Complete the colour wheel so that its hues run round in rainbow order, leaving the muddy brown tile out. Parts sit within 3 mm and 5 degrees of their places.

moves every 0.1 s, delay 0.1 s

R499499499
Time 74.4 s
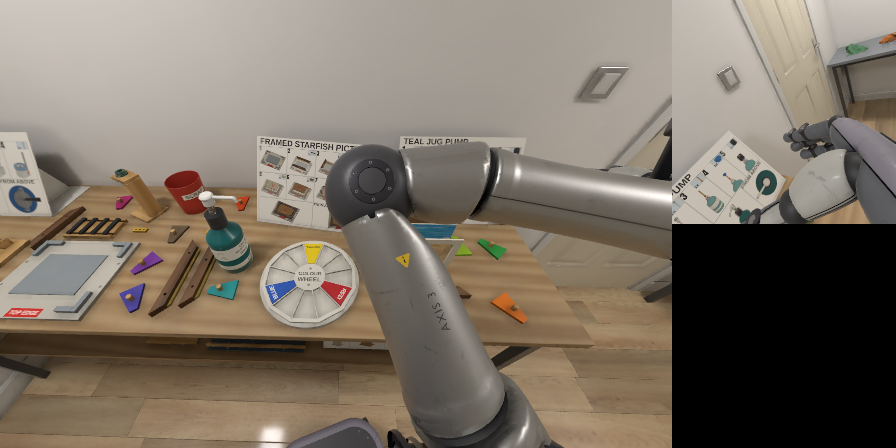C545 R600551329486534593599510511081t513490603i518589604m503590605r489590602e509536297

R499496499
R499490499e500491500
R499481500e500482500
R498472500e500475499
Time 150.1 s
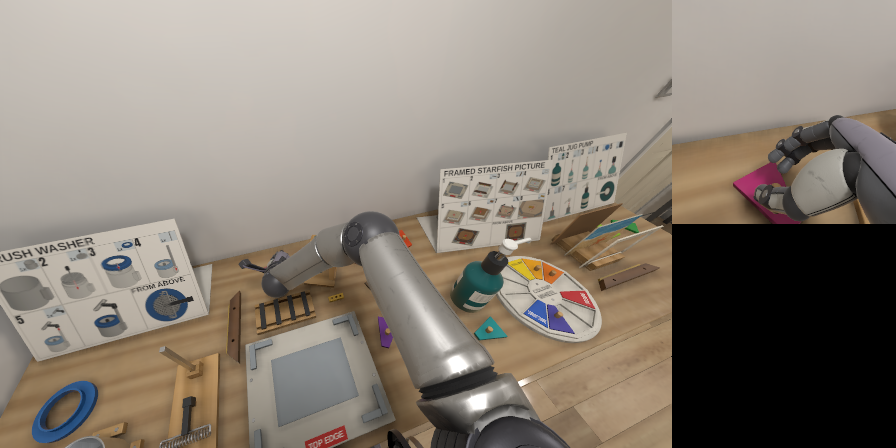C545 R449657359443577528544500590021t513522605i520556605m506556605r492534555e515572312

R503507503t500498500i500503500m500503500
R506514506
R506519506501500500500
R504518504
R501517501
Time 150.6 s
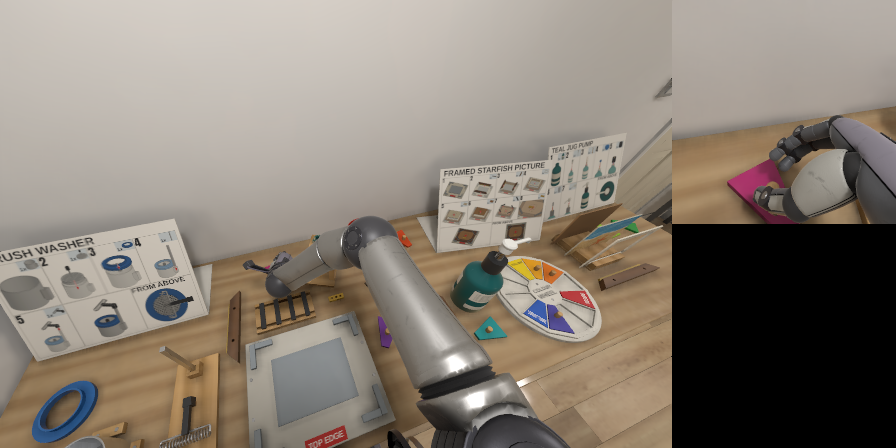C545 R451661361443577528545500589026t513520605i520559605m506558605r492534555e515575312

R500515500
R500512499
R500509499
R500505499
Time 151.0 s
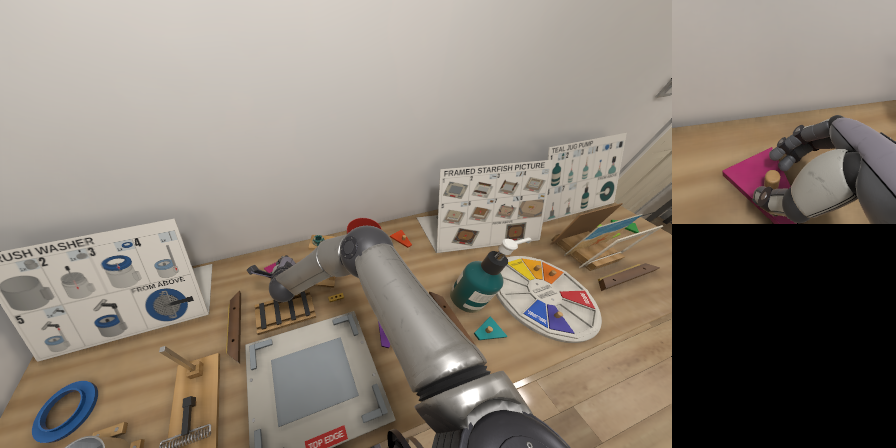C545 R451667362443577529544500590026t513520605i520559605m506558605r492534555e514580312

hold
R500500499
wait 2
Rt500506500i500494500m499496501
hold
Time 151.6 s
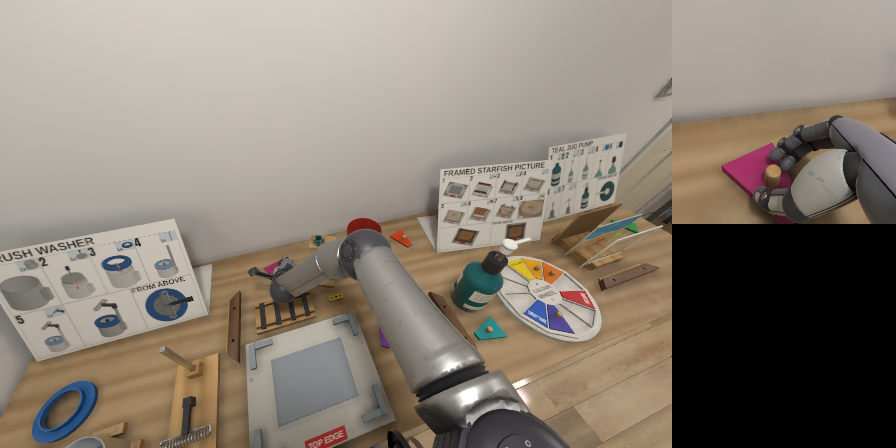C545 R451668362443577529545500590026t513520605i520559605m506558605r492534555e514581311

Rt500506500i500494500m500495500
Rt500505500i500494500m500494500
Rt500505500i500494500m500494500
Rt500505500i500494500m500494500
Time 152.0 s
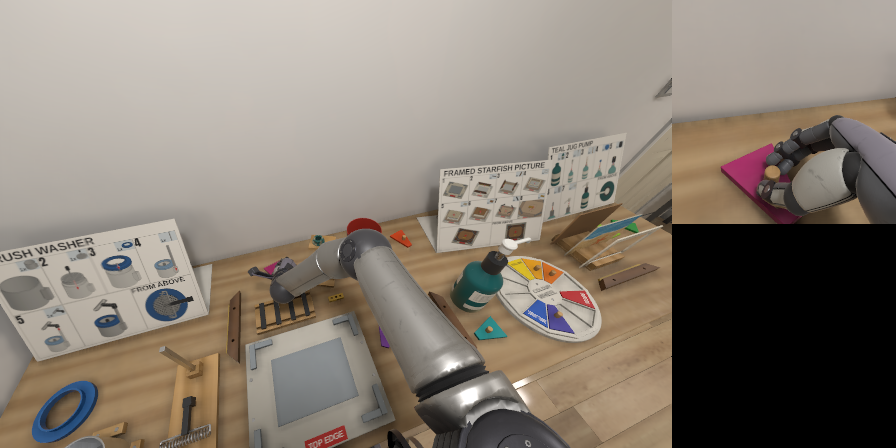C545 R451668362443577529545499590013t513527605i520551606m506553606r492534555e514581311

Rt500500499i499494500m500494500
Rt500499499i499499499
Rt500507498i499496498m499497498
Rt501513497i499496498m499498498r500500498
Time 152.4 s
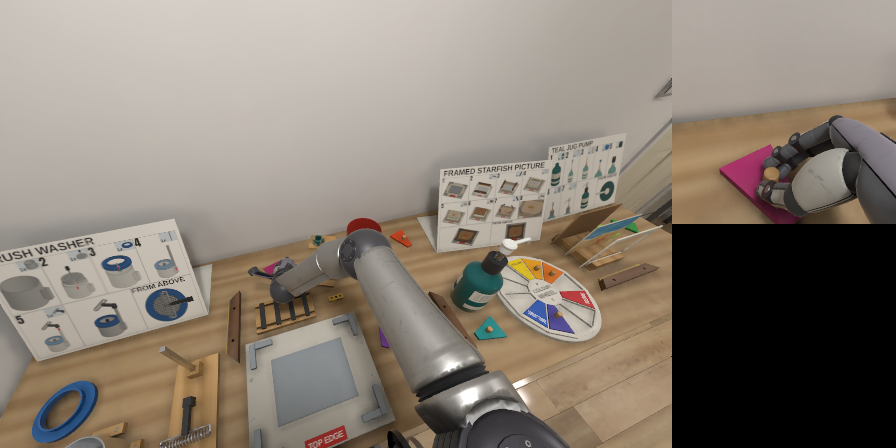C545 R451668362443577529545499590010t512525605i520548606m506548606r492534555e514581311

hold
Rt501511497r500500497
Rm500496498
Rr500500498
hold
Ri499495498r500500498
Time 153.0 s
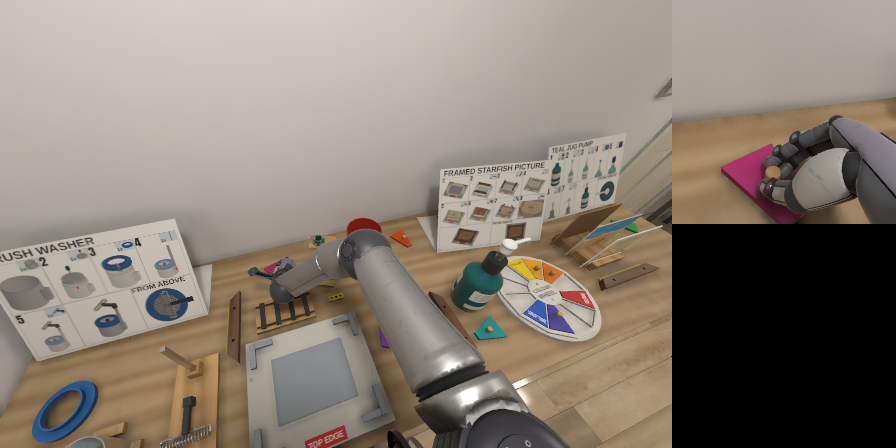C545 R451668362443577529544500590008t512528605i520548606m505549605r492534551e514581312

Rt501508498m500497499r500499499
hold
Ri499496499r500498499
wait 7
R500492500499500499500
R499482500
R499471499499500499500
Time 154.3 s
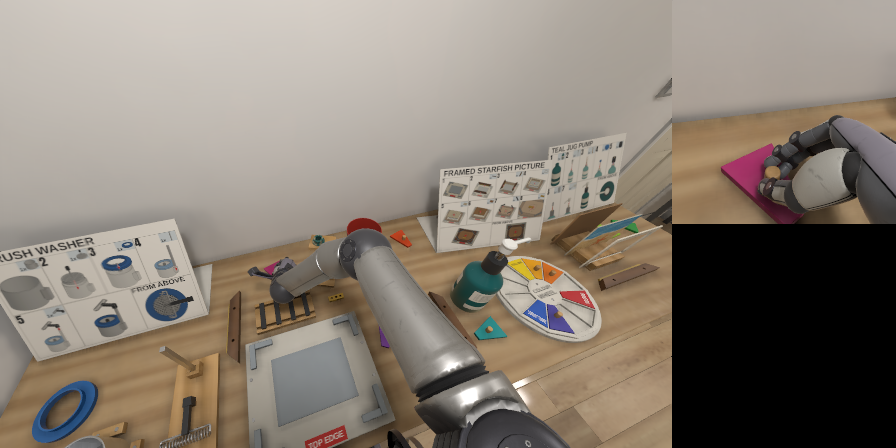C545 R451668362443577528545500590008t513528605i520548606m506550605r492532550e514581312

R499463498500500499500
R500457497500500498500
R501453495499501498500
R501453491499502499500
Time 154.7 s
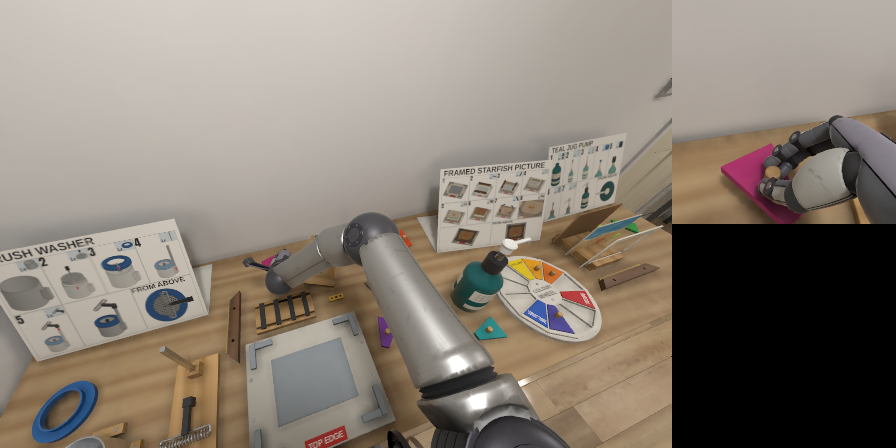C545 R451656361444578528545500590008t513528605i520548606m506550605r492532550e516571312

R502454486499503499500
R504456479500505500500
R507459472501507501500
R510462464503509503500
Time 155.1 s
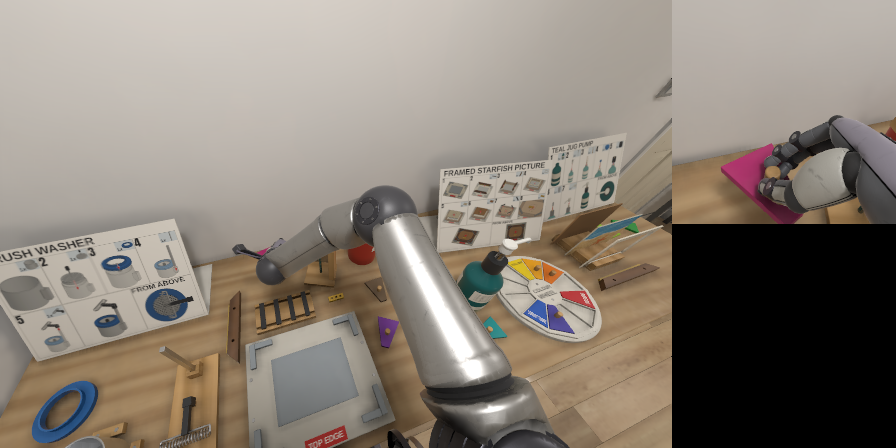C545 R452640357446579529548500588008t513528605i520548606m506550605r492532550e519557311

R514464460504512505500e510474492
R520464457505515506500
R528464457506518507500
R535465464507521507500
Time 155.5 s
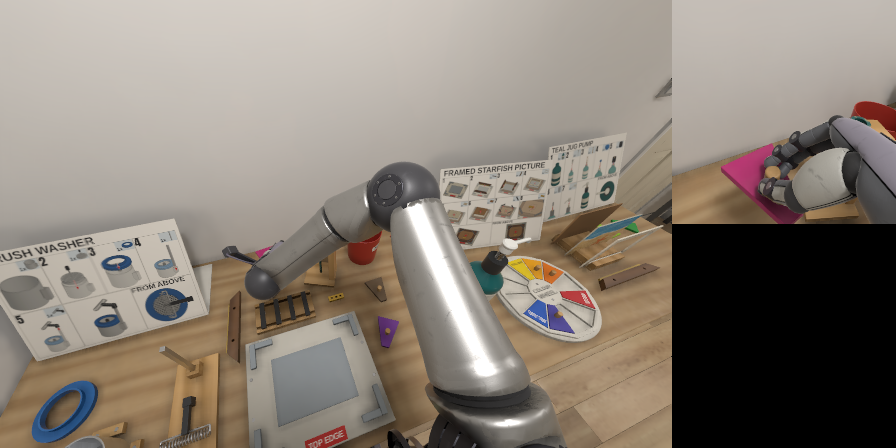C545 R457626345447575540559499581008t513528605i520548606m506550605r492532550e522546308

R541467476507523506500
R546470494507523505500
R548473509507523505500
R549476524506521504500
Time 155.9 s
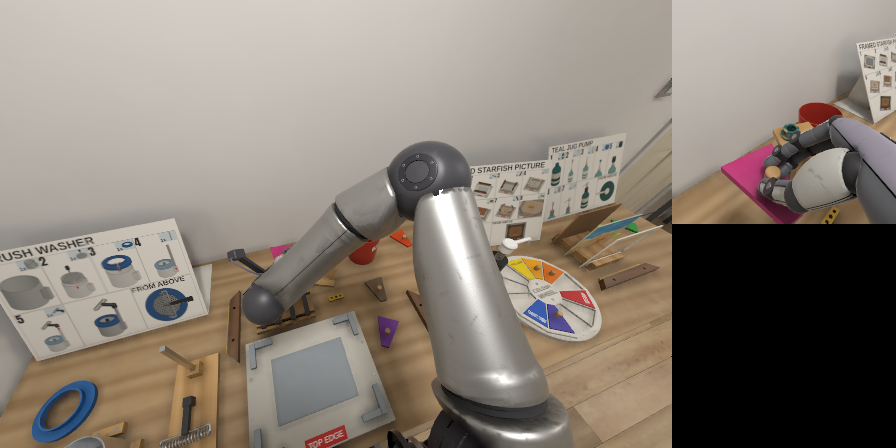C545 R471614336454567558578499563008t513528605i520548606m506550605r492532550e527539305

R547479532505520502500
R539483532502515501500
R528488525500511500500
R515493515
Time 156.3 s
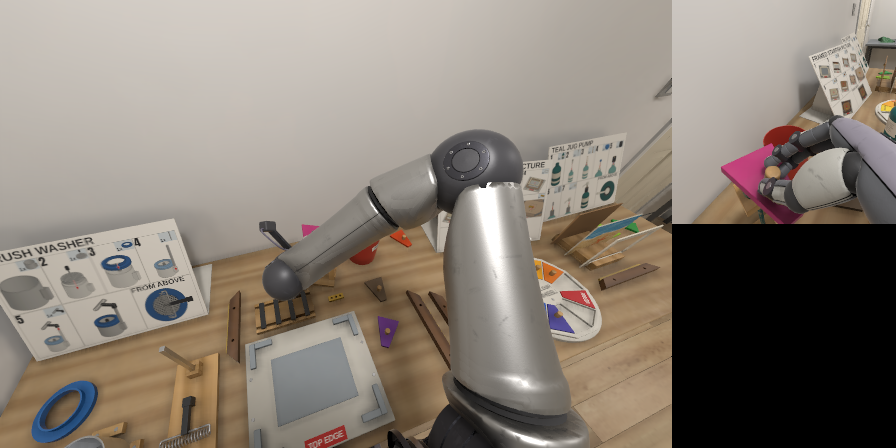C545 R488606346467562571591499542008t513528605i520548606m506550605r492532550e538535303

R506497506500503499500
hold
hold
hold
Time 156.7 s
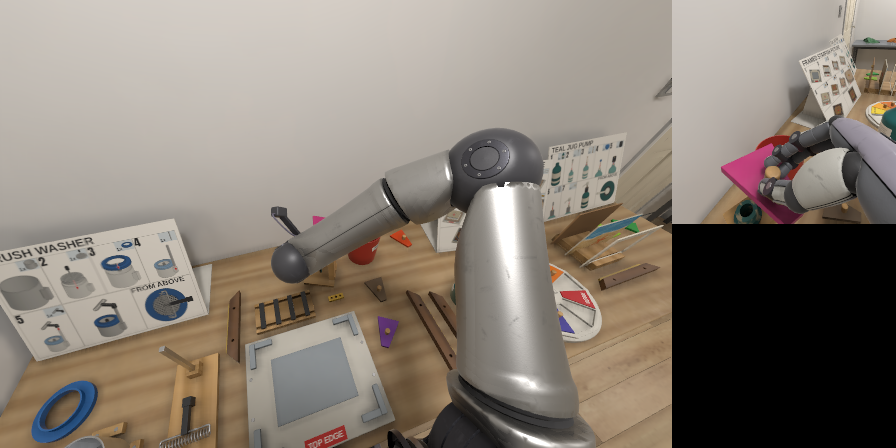C545 R492605350471562573593499538008t513528605i520548606m506550605r492532550e541535303

hold
B500499500
B500493500
B500482500
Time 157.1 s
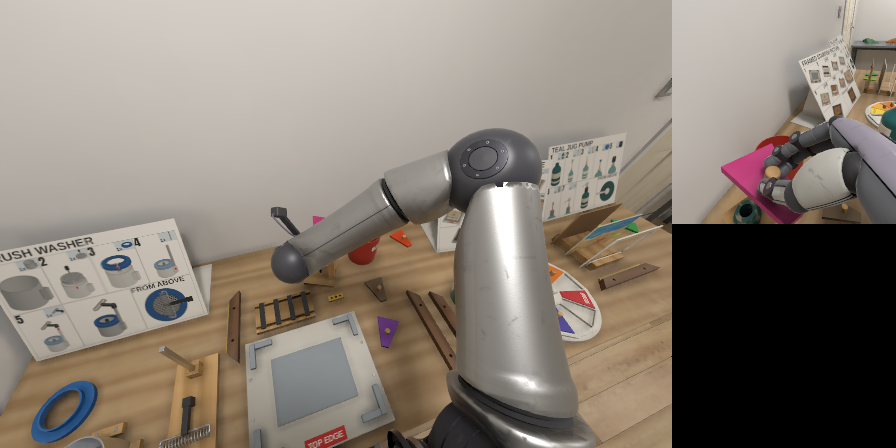C545 R492605350472562573593498537008t513528605i520548606m506550605r492532550e541535303

B500468500
B500456500
B501447501
B501442501
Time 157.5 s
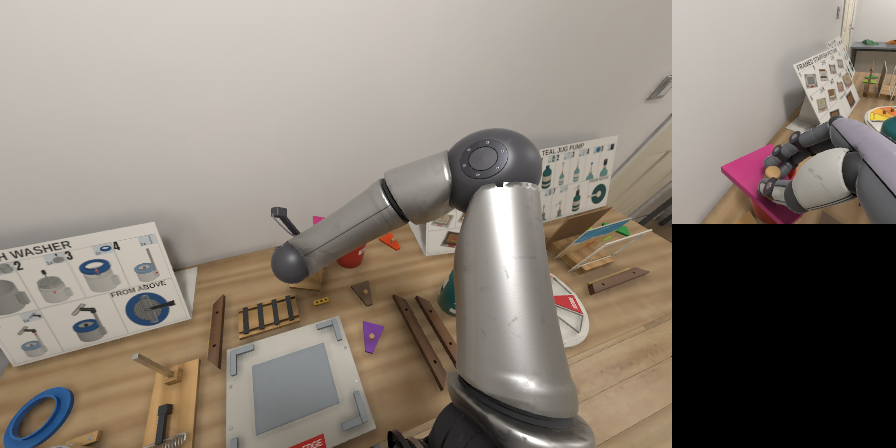C545 R492605350472562573593498537008t513528605i520548606m506550605r492532550e538535302

B501438500
B500438500
B500441501
B500447501
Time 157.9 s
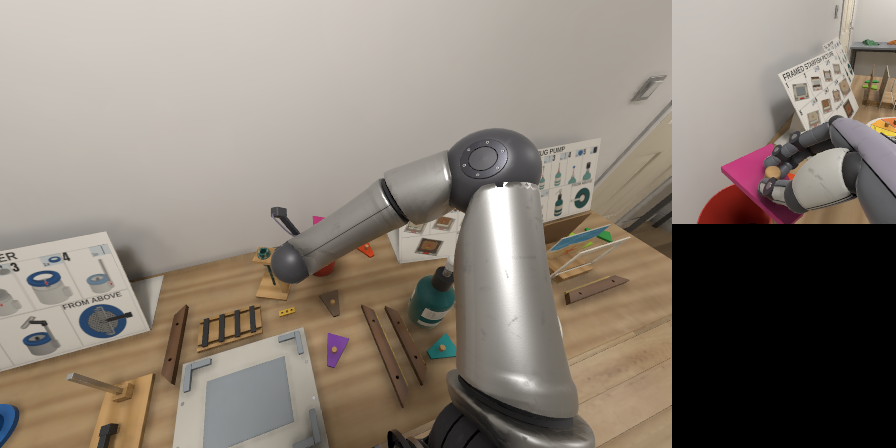C545 R492605350472562573593499537008t513528605i520548606m506550605r492532550e537535302

B501455500
B501465500
B500478500
B500491500
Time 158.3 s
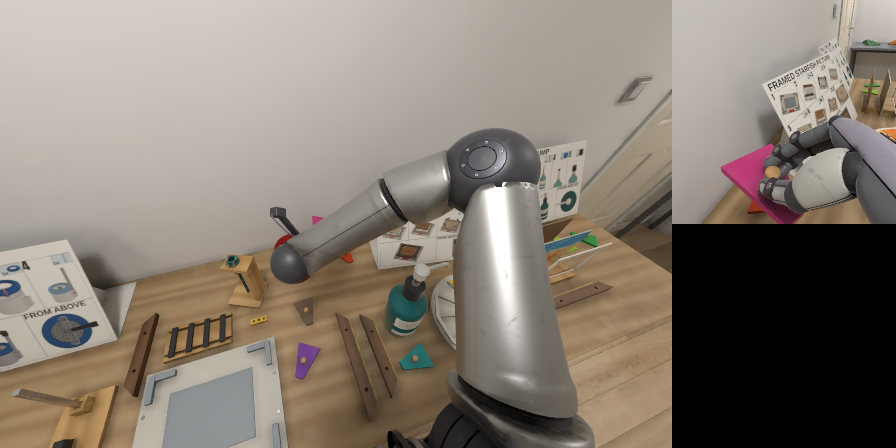C545 R491605350471562573593499537008t513528605i520548606m506550605r492532550e538535302

hold
hold
hold
hold
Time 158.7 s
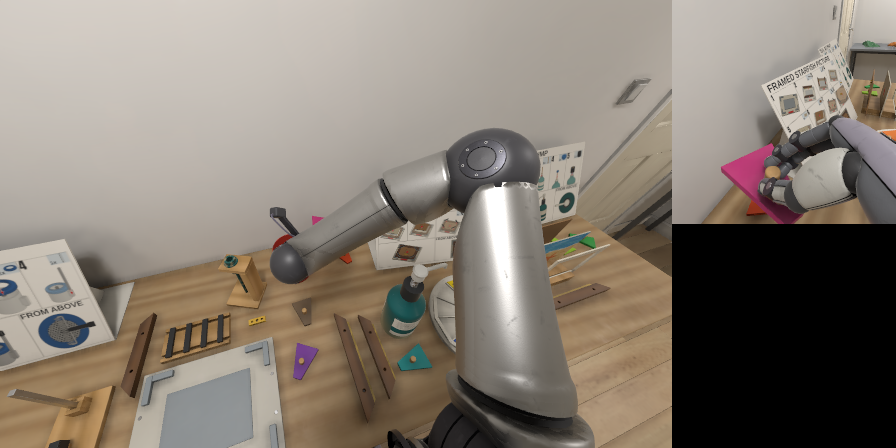C545 R492605350472562573593498537008t513528605i520548606m506550605r492532550e541535303

hold
hold
hold
R507501504501503500500
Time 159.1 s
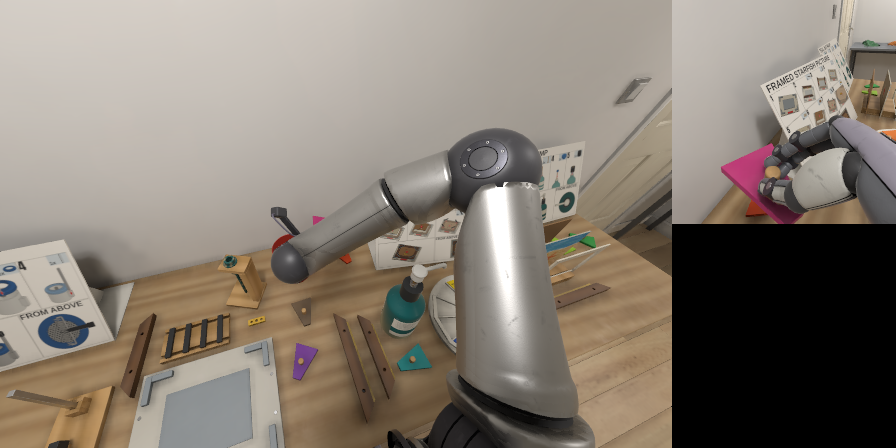C545 R492605350472562573593499537008t513528605i520548606m506550605r492532550e541535303

R518504511502507501500
R534509521502514500500
R547512528500520500500
R556514531499524499500
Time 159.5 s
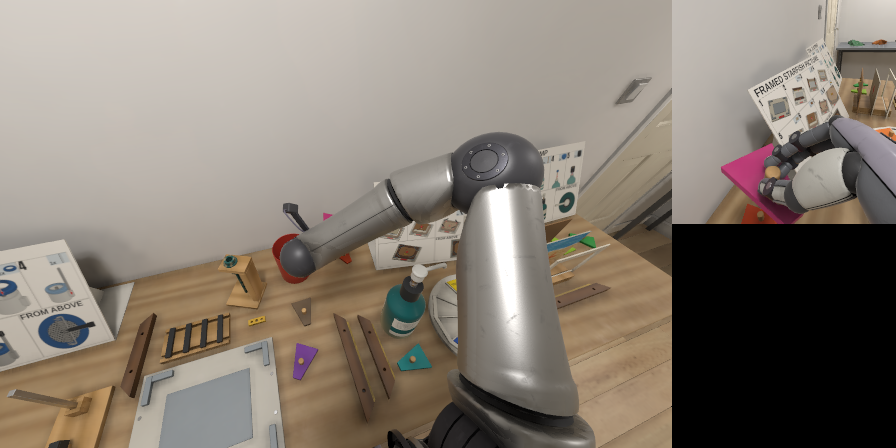C545 R500607355479561577596498527008t513528605i520548606m506550605r492532550e542536304

R560515530498526499500
R561516527497527499500
R561516523497528499500
R561516518497528500500
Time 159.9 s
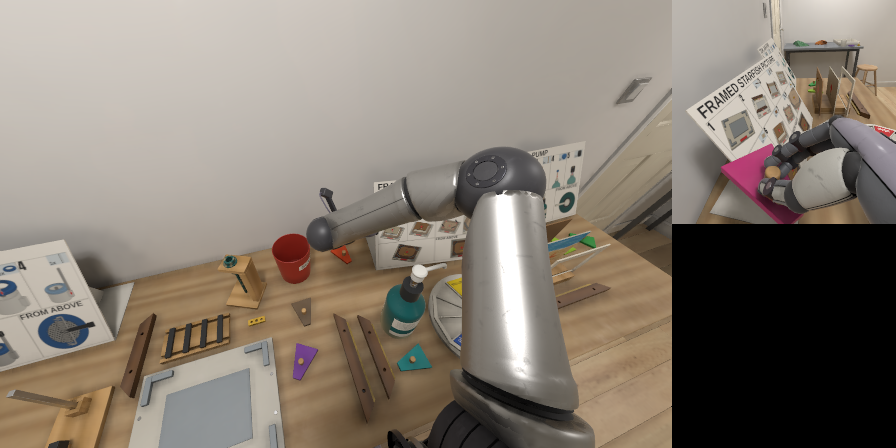C545 R522613366505564577600498495008t513528605i520548606m506550605r492532550e548542306

R560517514497528500500
R558517509496528500500
R557516505496528501500
R557516499497529501500
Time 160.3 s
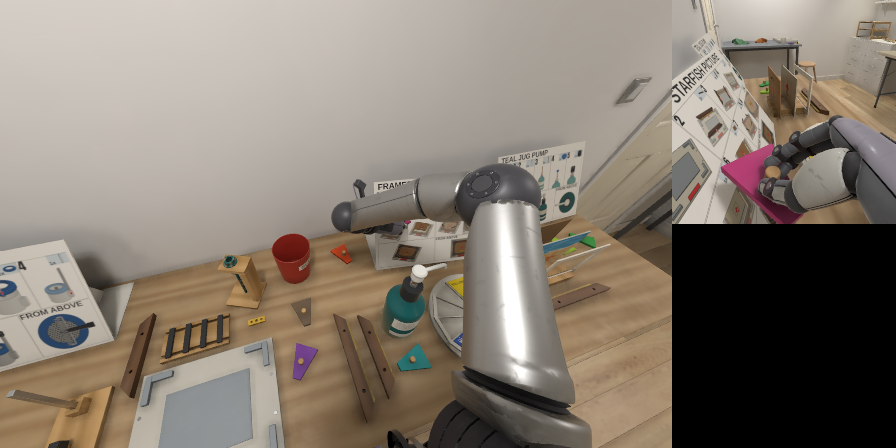C545 R545619371530567568592497462008t513528605i520548606m506550605r492532550e552548309

R558517494497530501500
R558518488497531502500
R557519483497531502500
R556519476497531503500
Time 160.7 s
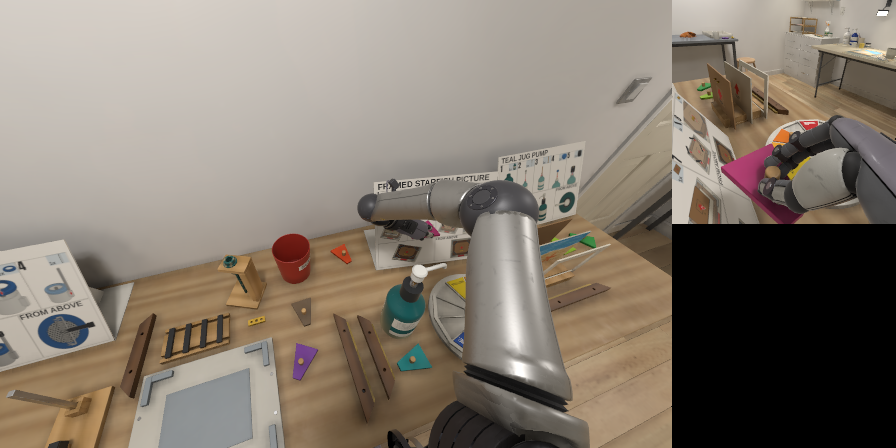C545 R566626369551570550572497431008t513528605i520548606m506550605r492532550e557556310

R555519471497531503500
R553519465498530503500
R550519460498530503500
R547519455499529502500
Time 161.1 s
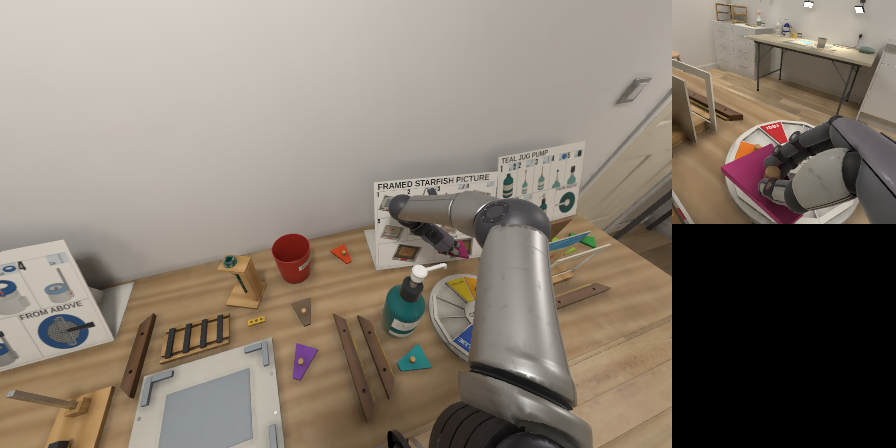C545 R586634357562574525541496409008t513528605i520548606m506550605r492532550e564563309

R545518451499529501500
R543518448499528501500
R541519445499527500500
R538519443499525500500
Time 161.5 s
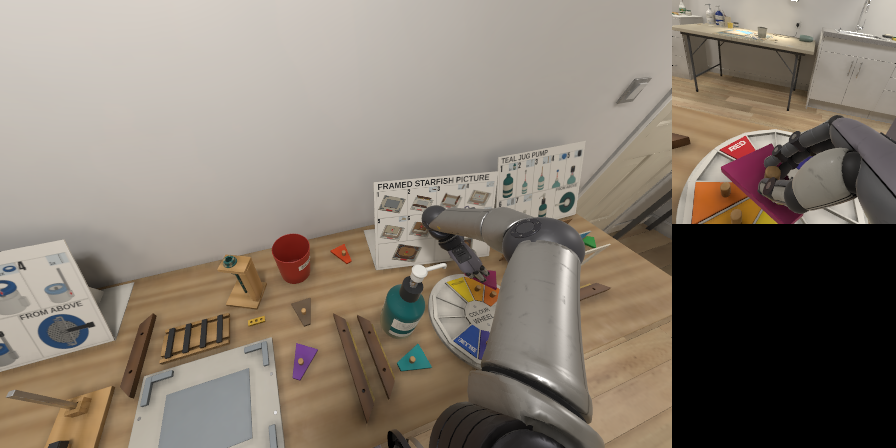C545 R603641340566575501507496400008t513528605i520548606m506550605r492532550e575567304

R534519443500523499500
R526517452500519499500
R518514463499514498500
R509508479499508498500
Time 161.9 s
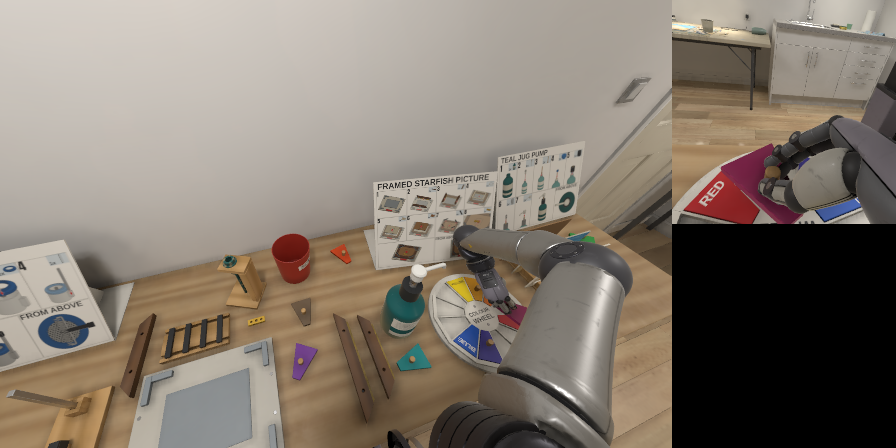C545 R614648321564575484480495402008t513528605i520548606m506550605r492532550e586571296

hold
R500500497
hold
hold
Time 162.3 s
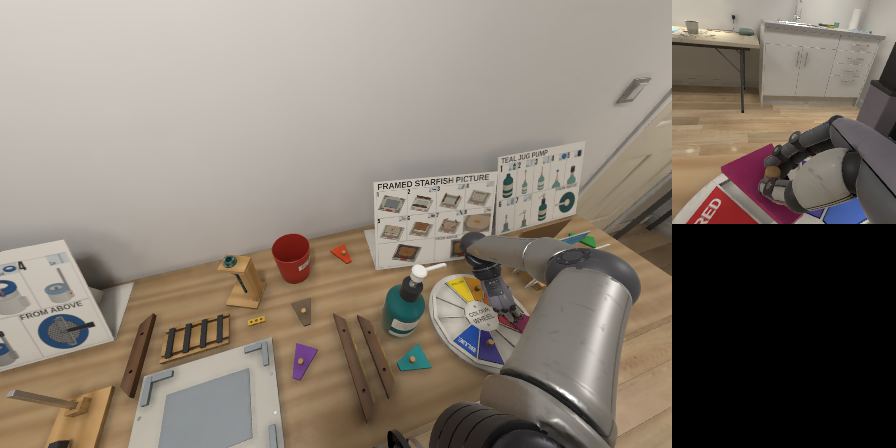C545 R616649317565574480475495403008t513528605i520548606m506550605r492532550e588572293

R505504493
R511509487500500501500
R514514483
R513516484499500501500
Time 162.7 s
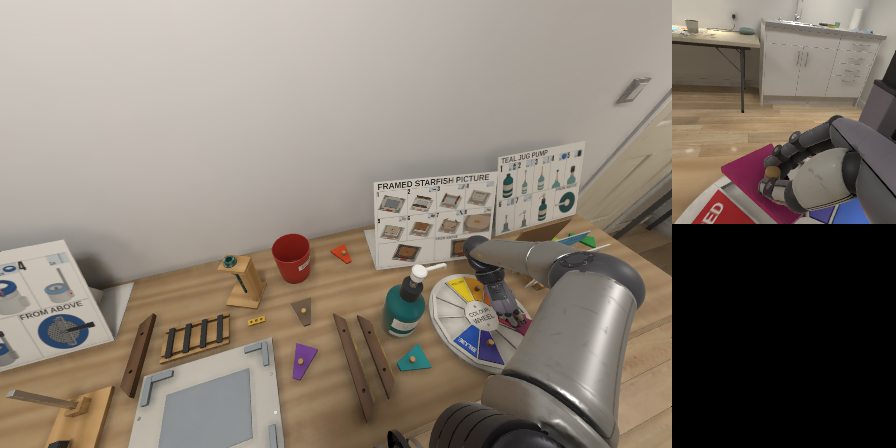C545 R619651314564574480475495403008t513528605i520548606m506550605r492532550e589573292

R509517488
R505516492
R502515495
R500513497
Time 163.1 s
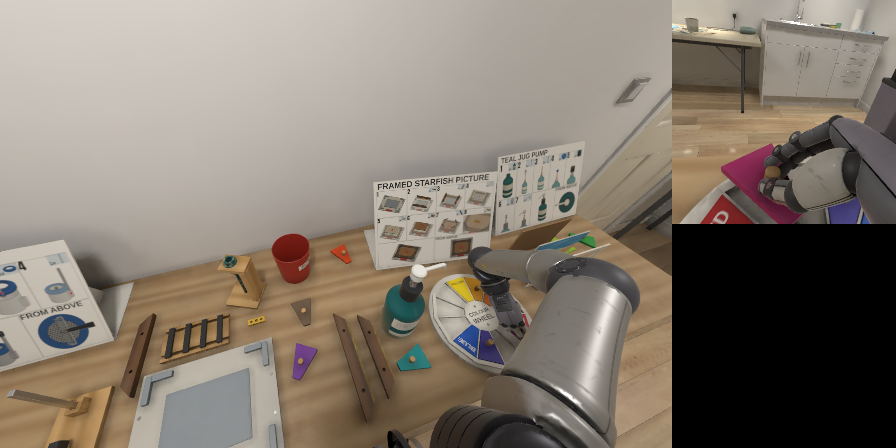C545 R622658310564574479475494403008t513528605i520548606m506550605r492532550e590576292

R500511499
R499509500500500499500
R498507501
R497505502
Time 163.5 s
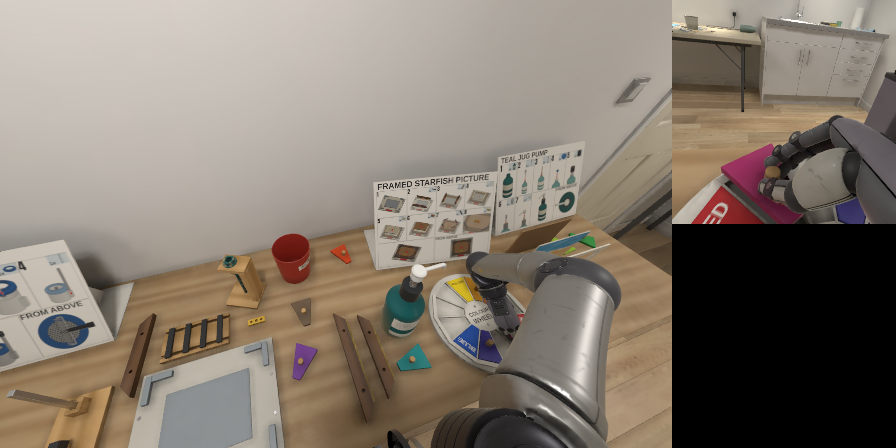C545 R622662310564574479475494403008t513528605i520548606m506550605r492532550e588578294

R496502502
R495501503501500501500
R496500502501500502500
R497500501502500502500
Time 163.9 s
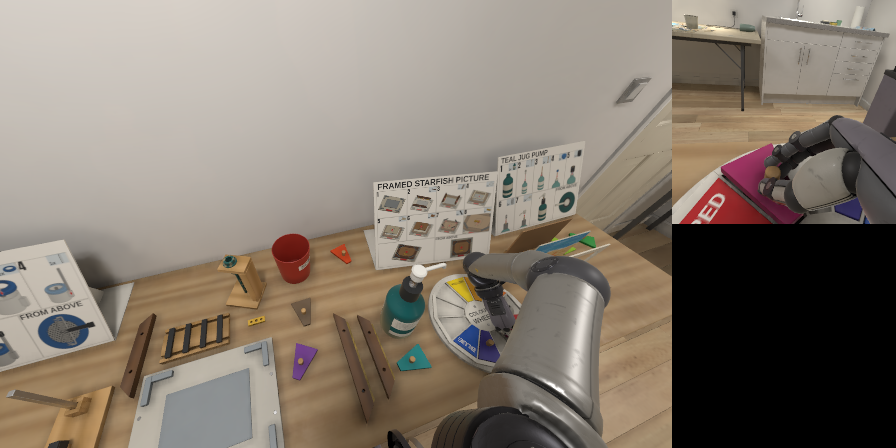C545 R621663311564574479475494403008t513528605i520548606m506550605r492532550e586579295

R499501500503500504500
R501501499505500505500
R501502498505500505500
R501502498505500505500
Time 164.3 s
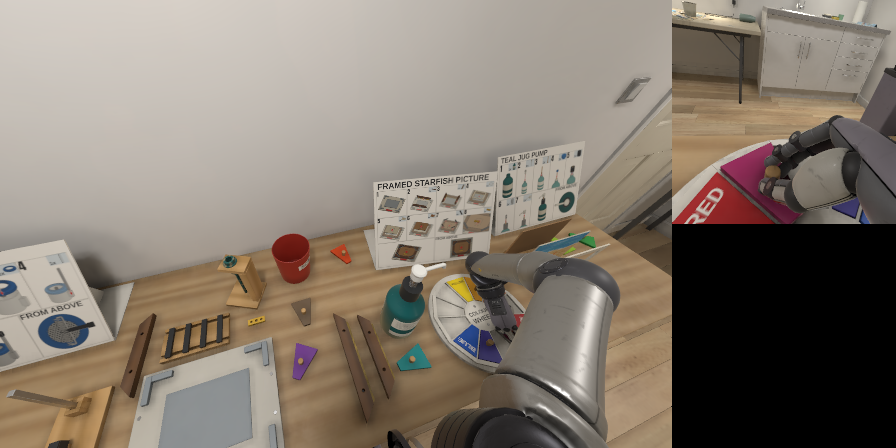C545 R621664311560578482476497403008t513529605i520549606m506550605r492532550e588579294

R500502498
hold
hold
hold
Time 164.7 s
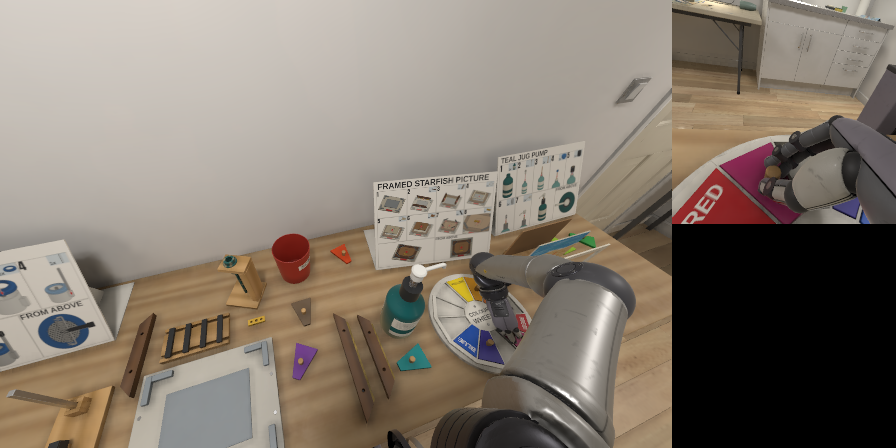C545 R621665311557581485476499403008t513529605i520549606m506550605r492532550e590578292

Rt501506499i499497499m500497499
Rt500502500i500499500m500499500
Rt500499500i500501500m500501500
Rt500498500i500502500m500502500
Rt500497500i500503500m500504500
Rt500496500i500505500m500505500
Rt500495500i500507500r500501503
Rt500497499i500505499r500501504
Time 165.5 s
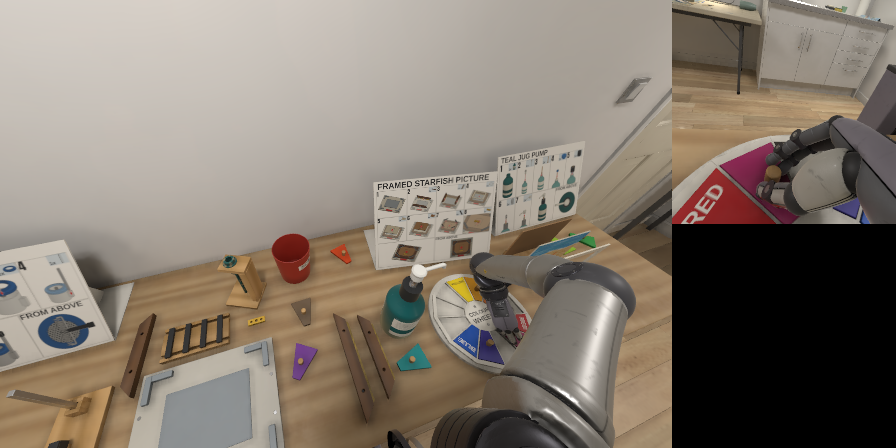C545 R621665311557581485476499403017t512525605i520553606m506555606r492532550e590578292

hold
Ri500500499r500501503
R500497500r500501502
R500490500r500501502
R499481500
